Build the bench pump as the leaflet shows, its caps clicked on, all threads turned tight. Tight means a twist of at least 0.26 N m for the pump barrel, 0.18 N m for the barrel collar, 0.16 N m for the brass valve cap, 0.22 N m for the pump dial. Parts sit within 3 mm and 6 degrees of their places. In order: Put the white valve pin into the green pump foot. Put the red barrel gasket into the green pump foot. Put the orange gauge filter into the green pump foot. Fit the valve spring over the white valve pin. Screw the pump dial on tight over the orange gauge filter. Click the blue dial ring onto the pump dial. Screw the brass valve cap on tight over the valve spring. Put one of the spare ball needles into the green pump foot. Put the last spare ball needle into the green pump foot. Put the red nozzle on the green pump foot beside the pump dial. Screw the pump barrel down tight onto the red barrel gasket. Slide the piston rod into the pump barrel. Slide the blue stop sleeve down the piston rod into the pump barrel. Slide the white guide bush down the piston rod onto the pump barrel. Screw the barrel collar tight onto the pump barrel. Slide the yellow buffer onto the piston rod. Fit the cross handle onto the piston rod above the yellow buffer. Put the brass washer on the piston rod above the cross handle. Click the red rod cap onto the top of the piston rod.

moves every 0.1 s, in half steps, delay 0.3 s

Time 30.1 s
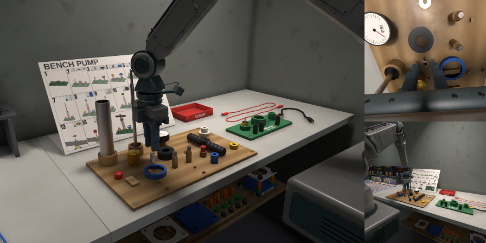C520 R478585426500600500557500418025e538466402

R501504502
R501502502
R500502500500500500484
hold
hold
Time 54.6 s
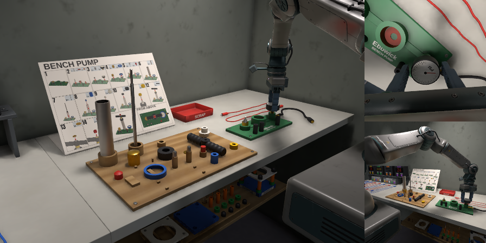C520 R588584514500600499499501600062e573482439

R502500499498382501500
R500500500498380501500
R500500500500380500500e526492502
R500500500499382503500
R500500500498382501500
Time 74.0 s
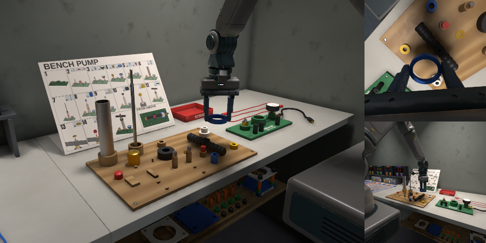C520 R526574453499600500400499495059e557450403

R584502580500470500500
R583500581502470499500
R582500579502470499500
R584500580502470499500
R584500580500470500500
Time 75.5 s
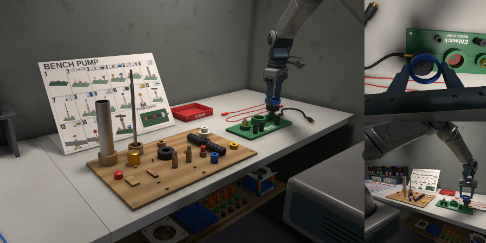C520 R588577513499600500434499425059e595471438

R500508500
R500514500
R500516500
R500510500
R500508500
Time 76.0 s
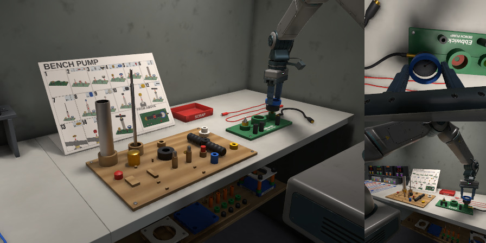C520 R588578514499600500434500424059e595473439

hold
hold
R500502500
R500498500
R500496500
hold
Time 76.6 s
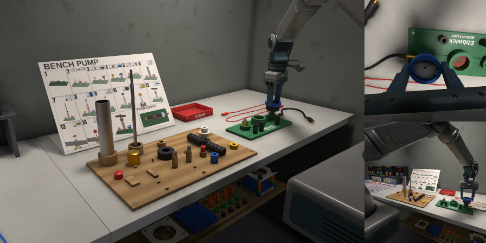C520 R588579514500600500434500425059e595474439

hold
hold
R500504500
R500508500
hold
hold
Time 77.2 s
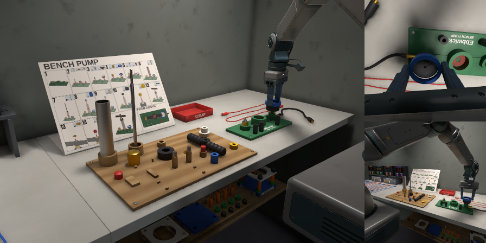C520 R588579514499600500434499425059e595473439

hold
R500508500
R500516500
R500522500
R500522500
R500532500
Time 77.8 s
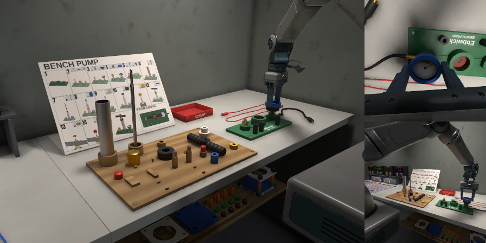C520 R588580514499600500434499425059e595474440

R500538500
R500538500
hold
hold
hold
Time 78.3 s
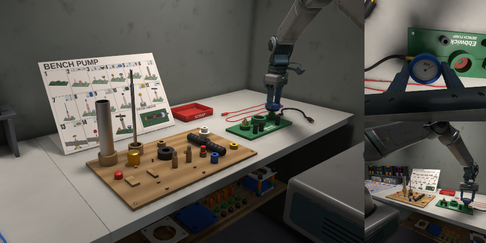C520 R588582514499600501434500425059e596475440

R499524498
R499514498
R499504498
R499496498
hold
R499494498
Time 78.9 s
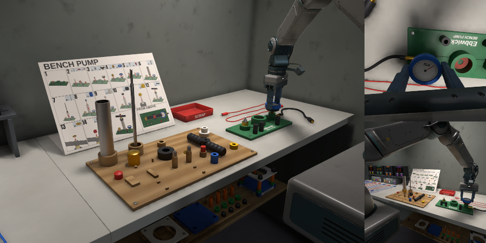C520 R588582514499600501434500425059e595475440

hold
hold
R499494498500500500512
hold
hold
R502502499498500501500
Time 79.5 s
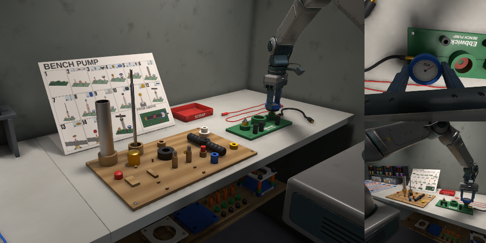C520 R588582514499600501434500425059e595475440

R502488499
R499462498
R482448487
R456456467
R430474448501500502500
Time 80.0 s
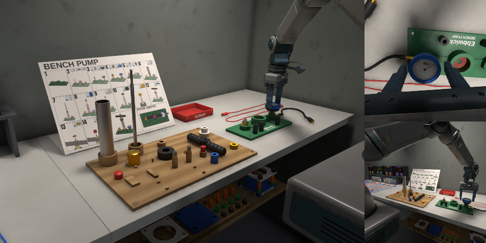C520 R588580514499600500434499425071e596474440

R415492440502500504500
R411506436502500504476
R410510434502500504500
R409510432
R410508434504500503500
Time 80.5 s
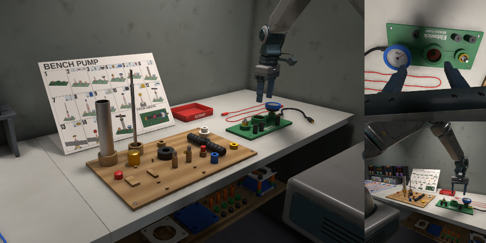C520 R574572503497600501434499425071e590463432

R408510435
R410510434502500504500
R408510435502500504500
R411510436502500504500
R410510434502498504500
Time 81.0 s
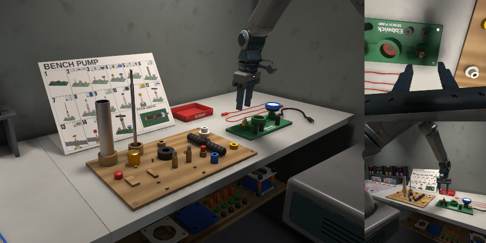C520 R551575486495600504434500425047e579457424

R410510434
R408508435502500504500
R408510435504500503500
R411508436504500503500
R411510436502500504500
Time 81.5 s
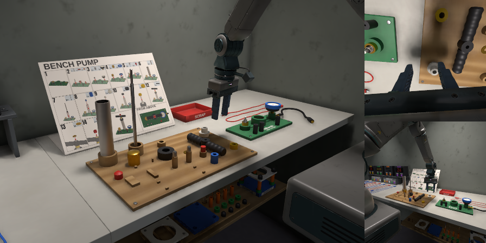C520 R528577469493600505435499424047e567455416

R411510436502500504500
R410510434
R410508434502500504500
R408510435502500504500
R409510437504500503500
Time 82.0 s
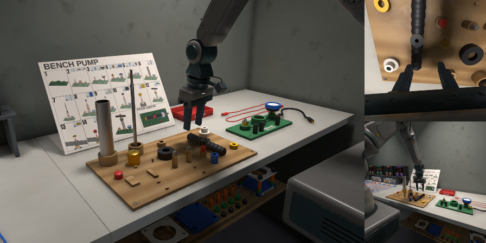C520 R505580452490599508435499424047e553455406

R409510437504500503500e444520448
R410508434502500504500e448522448
R411508436502500504500
R420508442
R436506454502500504500
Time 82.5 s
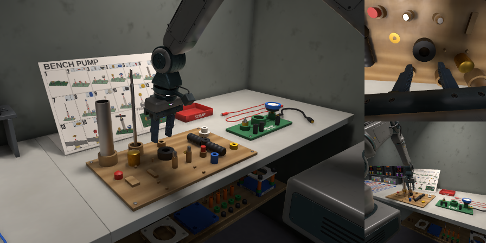C520 R481582435488599510435500424047e539460395

R460504471
R483500489
R496500497
hold
hold
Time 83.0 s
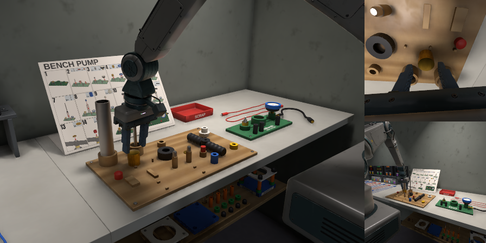C520 R465584422486598511435499424047e530465385

hold
R499514503
R499530503500498500500
R498536501
R500528500
R500518500
R500510500
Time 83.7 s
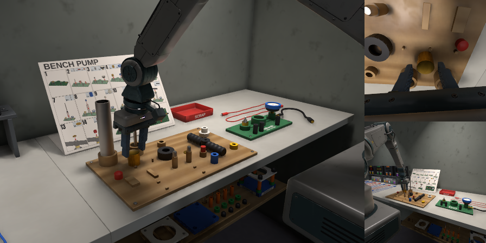C520 R465588423486598511435499424047e529467386

hold
hold
R500500500500500500475
hold
hold
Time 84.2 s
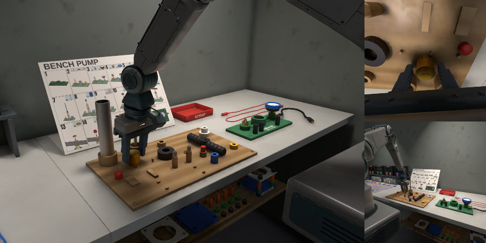C520 R465591423486598511435499424047e527470386

hold
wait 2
R504474503500498500500
R510448506500494500500
R531440520501482502500
R551456532500468500500
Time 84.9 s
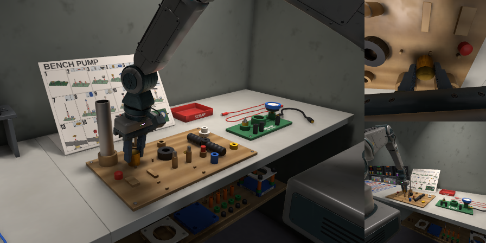C520 R465591423486598511435499424033e527470386

R559476544500462500500
R561488543500460500500
R562494542500460500500
R562494542500460500500
R561494543499460498500
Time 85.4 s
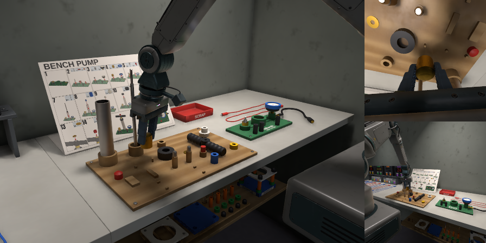C520 R473581429484598508451499413033e538461393

R561494543499460498500
R562494542500460500500
R562494542500460500500
R562494542500460500500
R561496543500460500500
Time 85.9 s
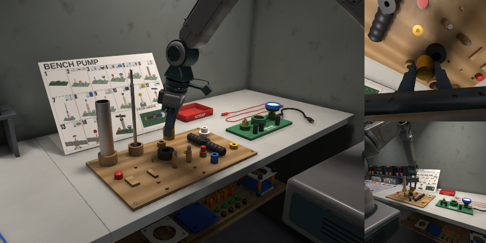C520 R490579441482598501488499401033e552457407

R562496542500460500500
R562494542500460500500
R562494542500460500500
R562494542500460500500
R562494542500460500500
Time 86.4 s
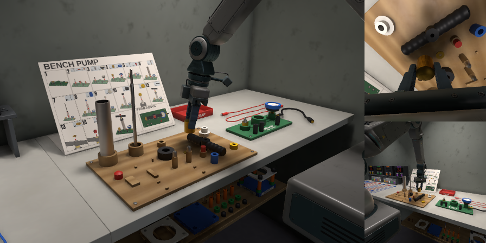C520 R506578452482598495524500403033e567457419

R561494543502460499500
R562494542502460499500
R562494542500460500500
R563494544500460500500
R563494544500460500500
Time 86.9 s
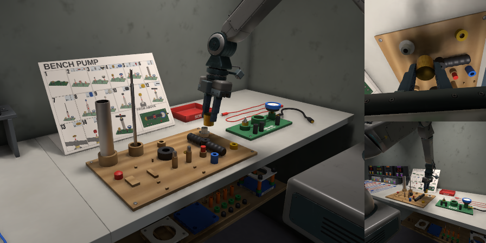C520 R522576464485598490556500417033e581460427

R562494542500460500500
R562494542500460500500
R563494544500460500500
R561494545500460500500
R561494545500460500500
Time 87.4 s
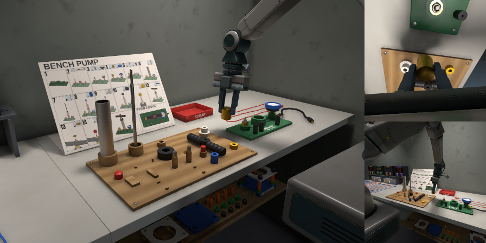C520 R538575475489598485582501443033e593464433

R560498541501460497500
R549508533502468499500
R532518522500480500500
R517514511500490500500
hold
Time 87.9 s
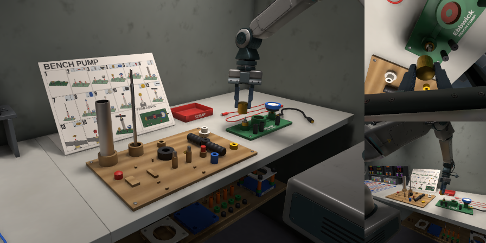C520 R554574486495598483597500475033e603469437

R500500500
R499500498
hold
hold
R500510500
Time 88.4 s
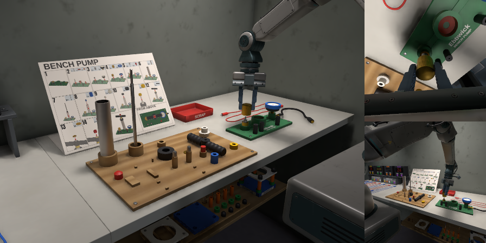C520 R557576488496598483598501481033e605472439

R500524500
R500532500
R497528499
R499522498
R499516498
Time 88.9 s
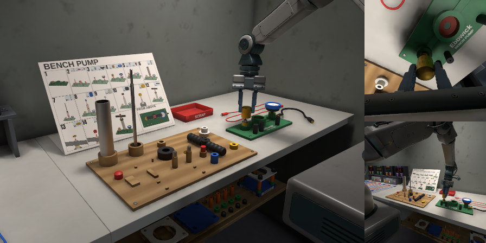C520 R557579488496598483598500481033e604473439

hold
hold
hold
R500506500
R500512500500502500500
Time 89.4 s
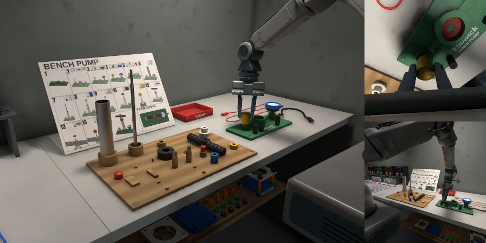C520 R556584488496598483598500481033e604476441

R500510500500514500500
R500504500500530500500
R500504500500538500500
R500504500500540500500
R500504500500540500500
R500504500501540502500
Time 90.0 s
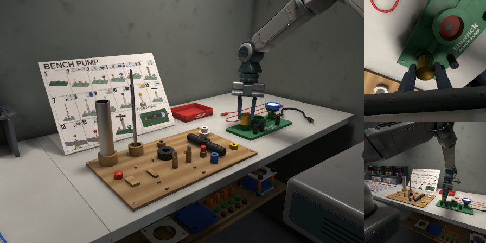C520 R556585488495598483596500471033e603476441

R500504500501540502500
R500504500500540500500
R500504500500540500500
R500504500500540500500
R500504500500540500500
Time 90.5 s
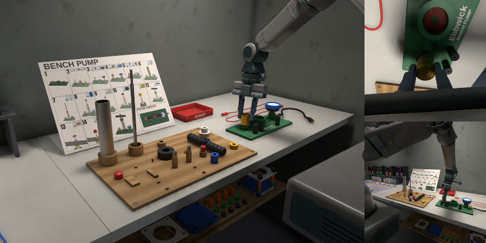C520 R556585488489598486580500440033e603473440

R500504500502538499500
R500504500502524499500
hold
R500504500500502500500
hold
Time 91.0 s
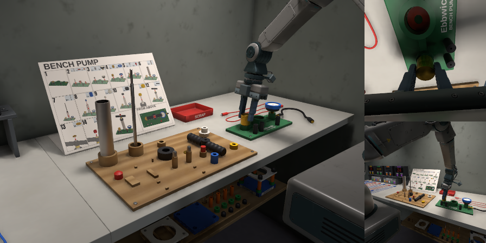C520 R556585488485598490555500417033e602470438

hold
R500504500500500500510
hold
hold
hold
R502500499500498500500
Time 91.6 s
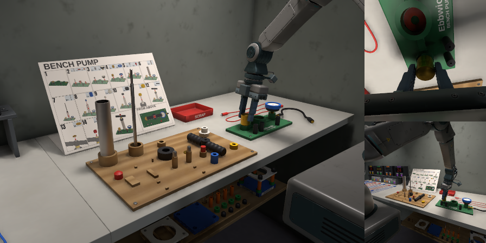C520 R556586488485598491552500414043e602470438

R502500499502490499500
R500500500504482498500
R499500498505472497500
R499500498507466496500
R502500499506462495500
R501498502506462495500
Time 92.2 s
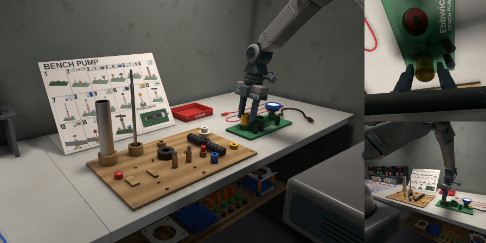C520 R556586488486599491557501418043e602470438

R501500502506462495500
R500500500506462495500
R499498498506462495500
R498498501507462496500
R500500500507462496500
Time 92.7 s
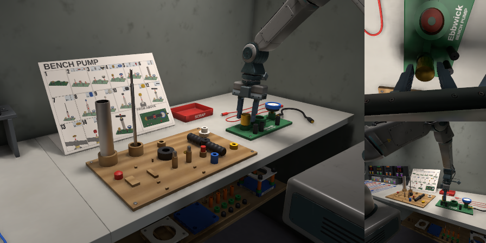C520 R557586488492600494580502440043e601470438

R501500502506464495500
R500500500504468495500
R498500501504476498500
R500500500502488499500
hold
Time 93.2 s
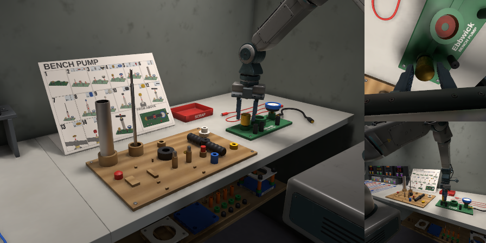C520 R557586488498600498595501470043e600469437

hold
R500500500500500500479
hold
hold
hold
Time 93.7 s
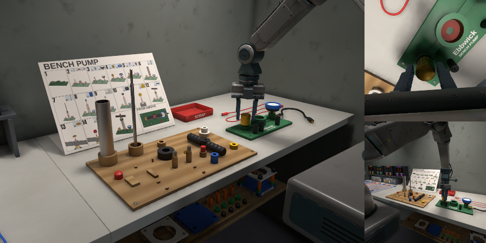C520 R556586488499600499598500481043e600469437

R500500500500508500500
R500500500500546500500
R500500500500590500500
R500500500500614500500
R500500500500618500500
R500500500500618500500
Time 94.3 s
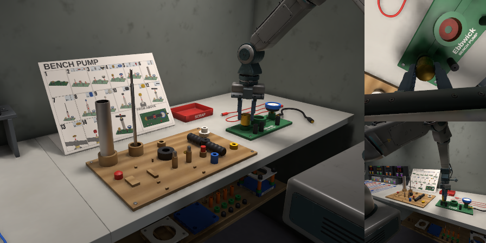C520 R556586488499600499595500469033e599469437

R500498500500618500500
R500498500500618500500
R500498500500618500500
R500498500500618500500
R500498500500618500500
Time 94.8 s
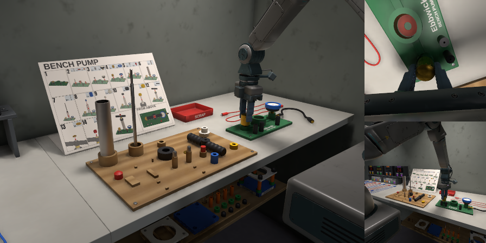C520 R556586488499600500523500403033e589466433

R500498500500618500500
R500498500500618500500
R500498500500618500500
R500498500500620500500
R500498500500620500500
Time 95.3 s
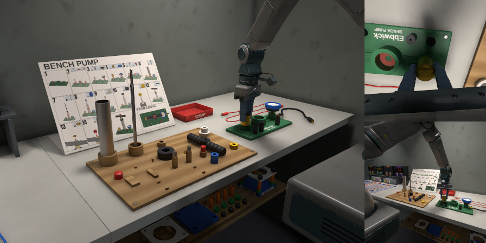C520 R556586488499600500427499431033e578464430

R500498500500618500500
R500496500500618500500
R502496499500618500500
R502496499500618500500
R502496499500618500500
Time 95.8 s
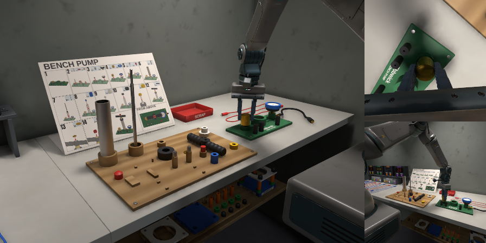C520 R556586488499600500404499529033e567465426

R500496500500618500500
R500496500500618500500
R500496500500618500500
R500496500500610500500
R500496500500572500500
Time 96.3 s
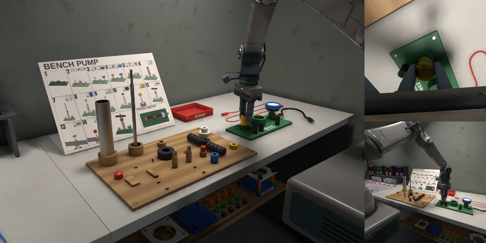C520 R556586488500600500477500597033e557469422

R500496500500530500500
hold
hold
R502496499500498500510
hold
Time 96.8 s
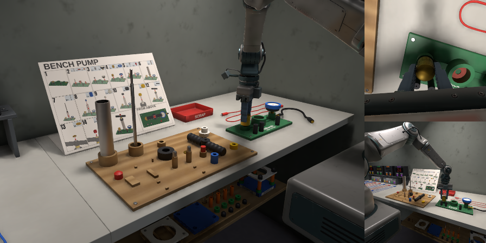C520 R556586488499600500549501587033e550472420

hold
R499500498
R499500498500494500500
R500500500500454500500
R502500499500410500500
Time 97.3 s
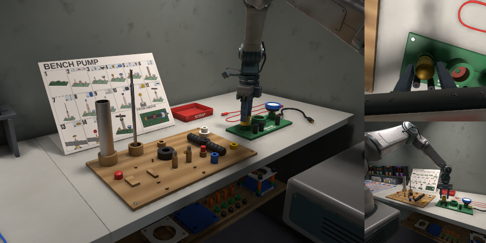C520 R556586488499600500548500588043e550472420

R503500501500386500500
R500500500500382500500
R500500500500382500500e531488513
R500500500500382500500
R500500500500382500500
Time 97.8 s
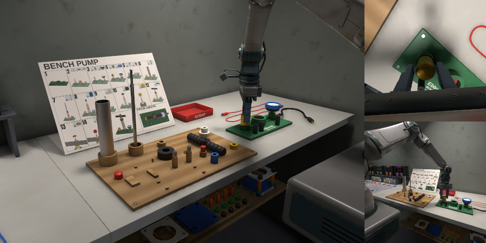C520 R556586488500600500499500600043e555469421

R500500500500382500500
R500500500499382498500
R500500500500382500500
R500500500500382500500
R501500502500382500500
